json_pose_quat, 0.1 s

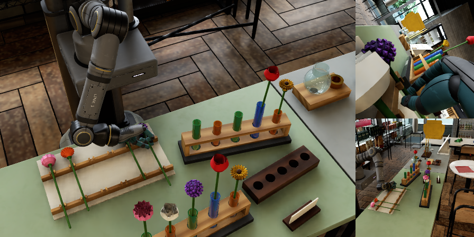R 448 44 31, 27 48 -83, -1 87 50, 0, tips 13 31 104, 14 47 105, 6 37 62. Base. Camera 1240 -207 1102, -60 26 -75, 40 92 0
{"arm": {"position": [0.448, 0.044, 0.031], "rotation": [0.130, 0.032, 0.957, 0.257], "gripper": 0.000, "thumb": [0.013, 0.031, 0.104], "index": [0.014, 0.047, 0.105], "middle": [0.006, 0.037, 0.062]}, "base": [0.000, 0.000, 0.000]}

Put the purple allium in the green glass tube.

{"arm": {"position": [0.448, 0.044, 0.046], "rotation": [0.129, 0.035, 0.956, 0.259], "thumb": [0.013, 0.035, 0.103], "index": [0.015, 0.042, 0.105], "middle": [0.006, 0.037, 0.059]}}
